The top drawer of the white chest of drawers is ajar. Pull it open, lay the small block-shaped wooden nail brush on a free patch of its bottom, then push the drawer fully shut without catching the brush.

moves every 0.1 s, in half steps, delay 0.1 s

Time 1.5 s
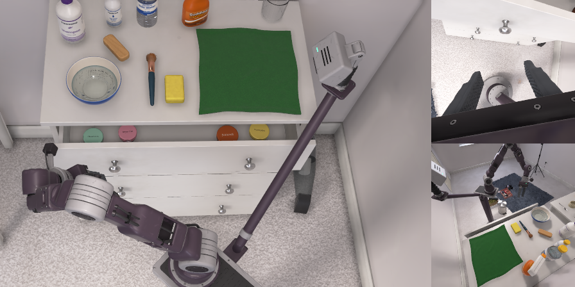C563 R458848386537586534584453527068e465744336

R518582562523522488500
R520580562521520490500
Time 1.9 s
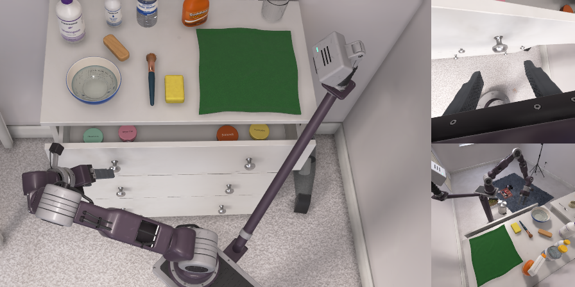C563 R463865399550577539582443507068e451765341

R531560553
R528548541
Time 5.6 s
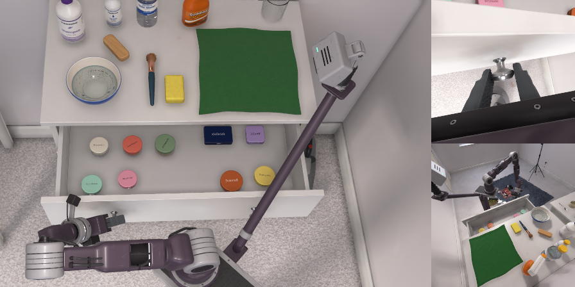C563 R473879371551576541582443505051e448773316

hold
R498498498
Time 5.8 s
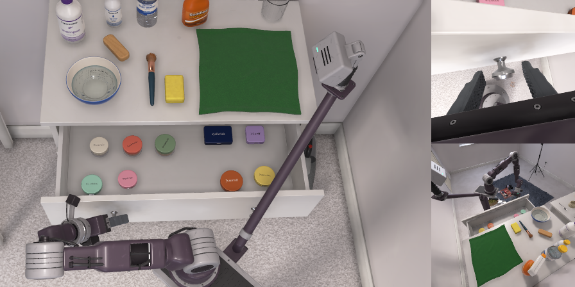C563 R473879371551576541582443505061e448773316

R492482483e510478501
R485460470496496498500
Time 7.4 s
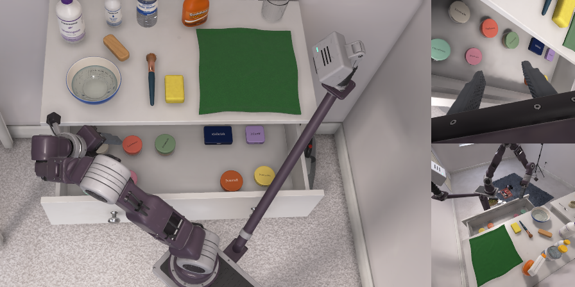C563 R469827407540584537564446554061e479735347

R488464607504498524500
R488464605502500526500
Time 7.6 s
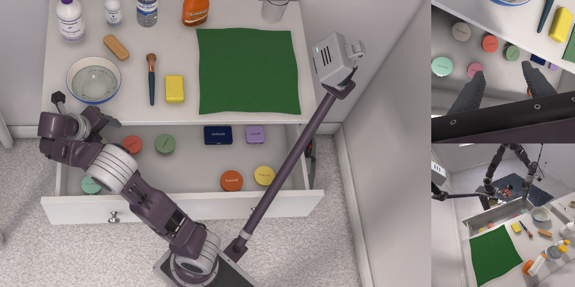C563 R467823418532587538569451554061e482735352

R488464607502500526500
R488466607504498526500
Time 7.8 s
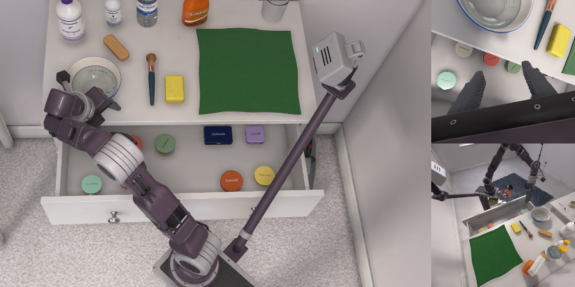C563 R466821426526589537572456554061e483735355

R490472608504498526500
R496478610503496528500
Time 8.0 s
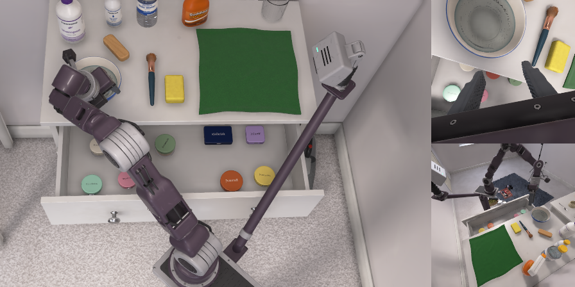C563 R465817437518591538576463554061e485737362

R502488611501494528500
R508498611501492528500
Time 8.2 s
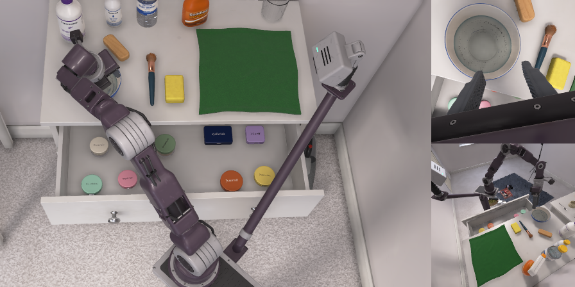C563 R464815448508592538579470554061e488739369

R514510610501490530500
R518522606501488532503
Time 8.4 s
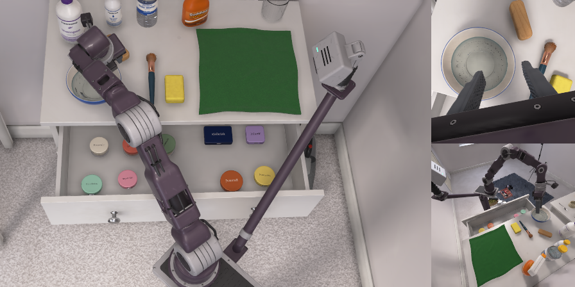C563 R465814462496593537580480557061e494746382

R525532599501486530500
R528536589503484528500
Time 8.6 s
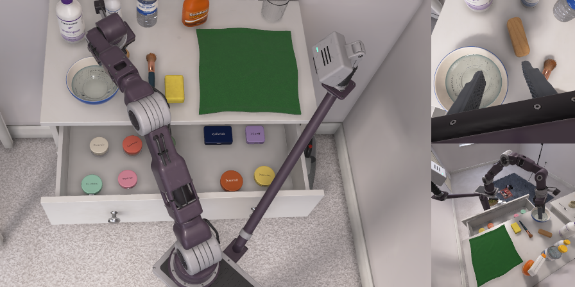C563 R466816470487592537579487560061e496749387

R528534569504486522500
R522526548502492516500
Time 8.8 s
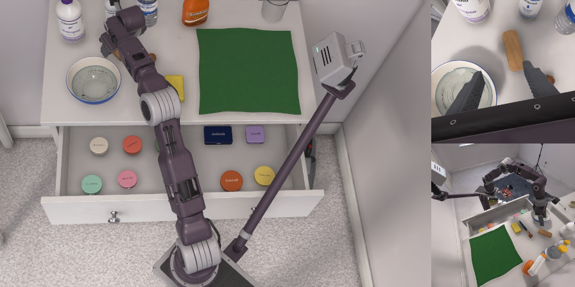C563 R469820479476590536577495564064e502756395

R512516527501496508500
hold
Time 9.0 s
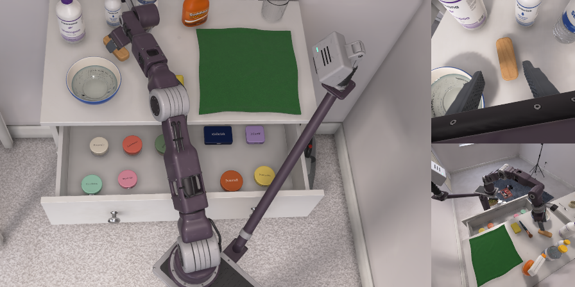C563 R472823485469588535574500567064e506763401

hold
hold
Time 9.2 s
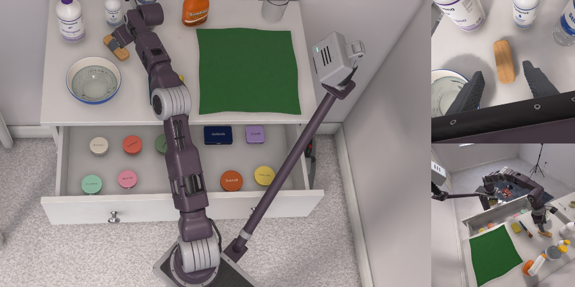C563 R472824486468588535574500567064e507763401

R493522509
R486544519500502500500
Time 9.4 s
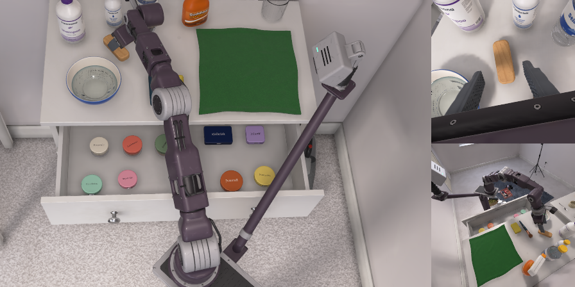C563 R472824486468588536574500567064e507763401

R480558524500504502500
R478560524
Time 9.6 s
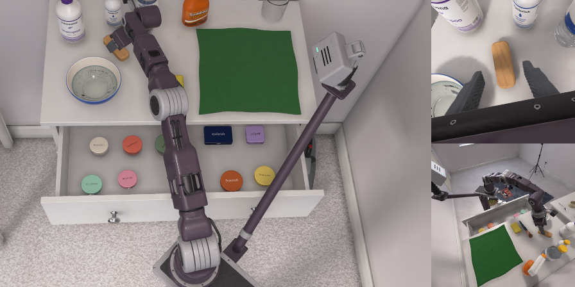C563 R470829488468588535575500567064e505767403

R482554520502502500500
R486542517
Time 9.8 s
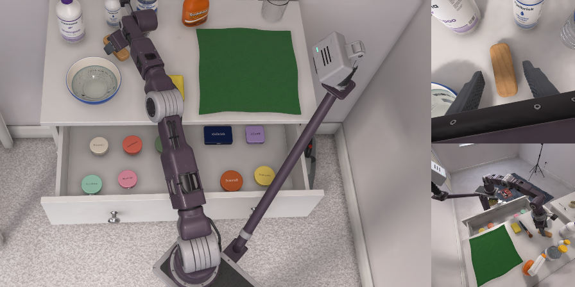C563 R468836491468588536575501566064e503774405

R489534515
R489528513
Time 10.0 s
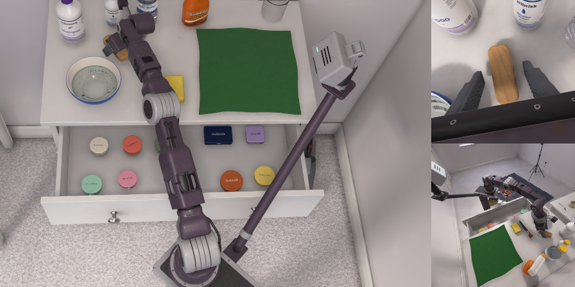C563 R466840492468588536576500566064e501778407

R493518507
hold
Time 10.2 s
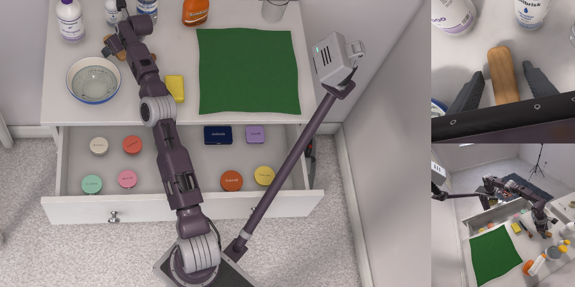C563 R465843493468588536575500566064e499785408

hold
R500498500500500500460
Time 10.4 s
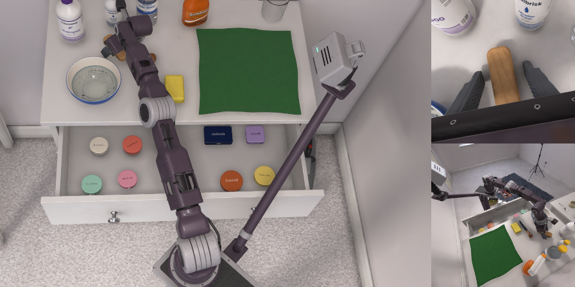C563 R465843493468588536575500566064e499785408

R500500500500500500460
R500500500500500500460
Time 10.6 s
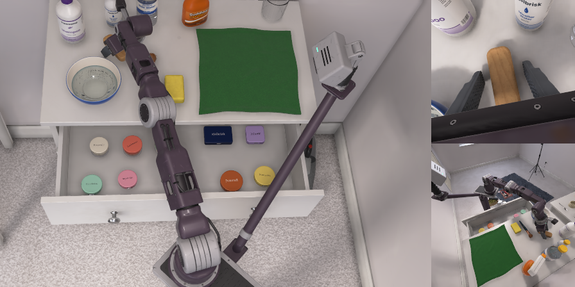C563 R465843494468588536575500566064e499785408

hold
hold
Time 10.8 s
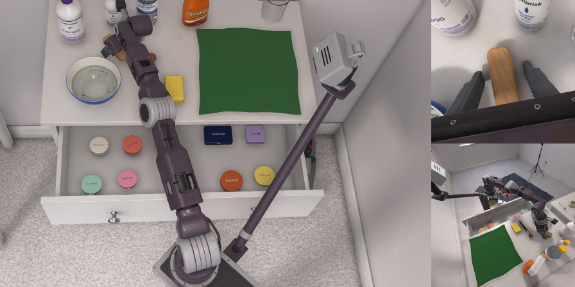C563 R465843494468588536575500566056e499785408

R500500500500500500460
R500500500500500500490
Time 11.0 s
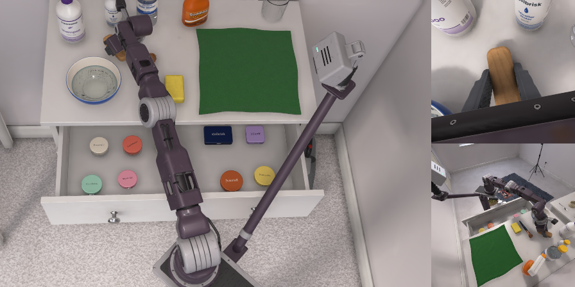C563 R465843494468588536575500566035e499785408

R500500500500500500490
R500500500500500500490
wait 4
R507476493
R516450481500504496500
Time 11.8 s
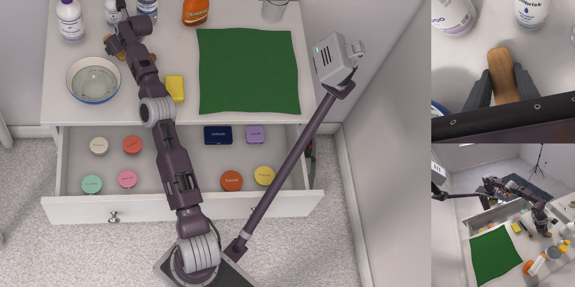C563 R465843493468588536575500566035e499785408

R531436465499518488500
R543440448498532480500
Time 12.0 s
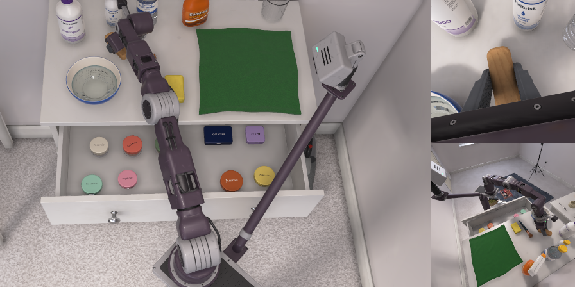C563 R468836491471588538577498563035e501777406

R552450435498542476500
R555462425498548476500
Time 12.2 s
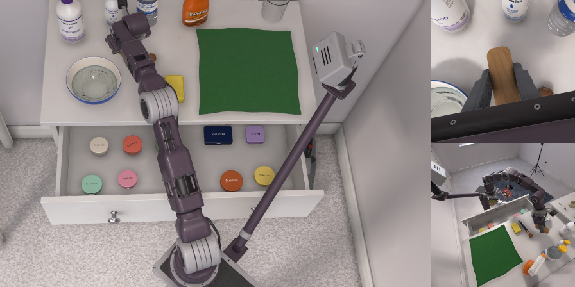C563 R474829483487590541587490549035e498759396

R554480417496550484500
R555492407495552489500
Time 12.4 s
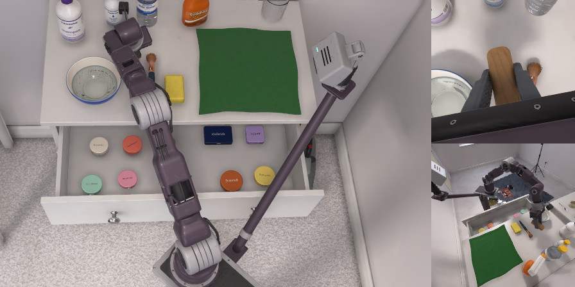C563 R478827477497591542592486537035e496755392

R554502401494552495500
R552508398496552498500
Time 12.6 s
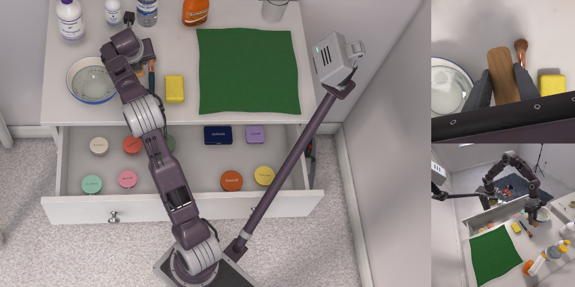C563 R484827467507591541597484520035e492748384

R550510398496550500500
R550510398496550502500
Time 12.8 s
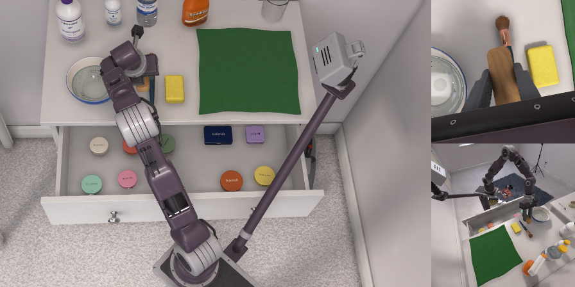C563 R490828457513591538599485502035e489743376

R550512398494550501500
R548514398494550499500
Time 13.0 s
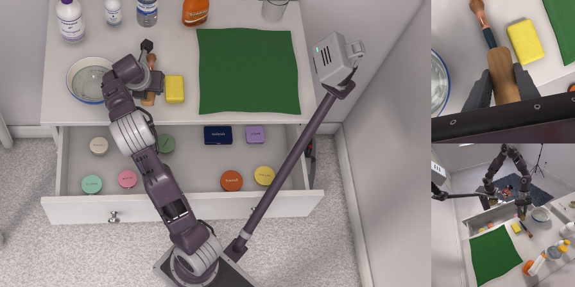C563 R495829446518592534598486485035e488739369

R550516396496552500500
R549522402498552502500
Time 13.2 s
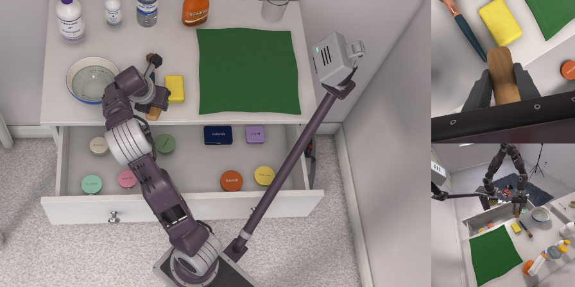C563 R502831433525593528592486463035e485736361

R552540415502552502500
R555560431506550501500
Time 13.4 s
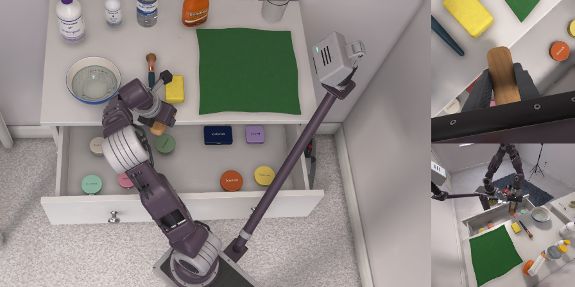C563 R507834423529593524583488446035e484736357

R552578455512546499500
R549588474516540498500
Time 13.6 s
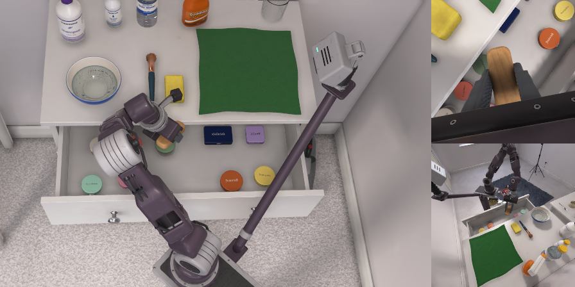C563 R513842418533592522573491432035e478740359

R545594488518536496500
R541596494516530498500
